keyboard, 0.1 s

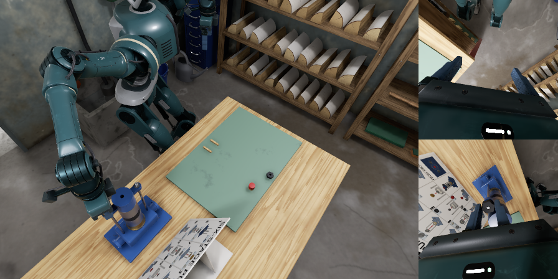R -262 677 276, 0 100 0, -51 0 86, 28. L 6 665 1083, 0 100 0, 16 0 99, 110. Base. Camera 937, 2 79 61, 100 -2 0

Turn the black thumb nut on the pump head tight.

R> e4 x10
